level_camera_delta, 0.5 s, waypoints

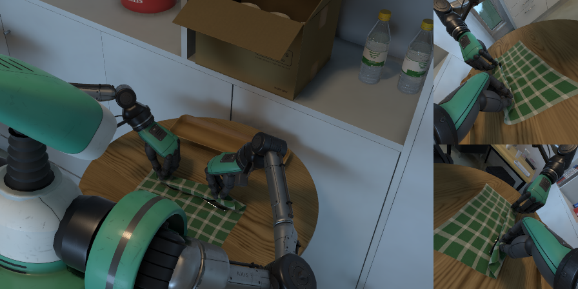R 42 1043 997, -2 100 2, -89 -2 45, 0, tips 14 39 125, 21 51 126, 3 51 126, -13 49 122, -28 51 109. L -104 1042 1064, 0 100 -1, -89 1 45, 0, tips 15 -42 125, 23 -52 126, 4 -51 126, -13 -50 122, -28 -52 110. Base. Camera 1862, 2 66 75, 100 -3 0

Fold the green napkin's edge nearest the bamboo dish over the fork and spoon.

R516492492500500500528t501484500i500519500m501518500r500521500l499519500 L489492505500500500528t500519499i498482499m500483499r500482500l499481500
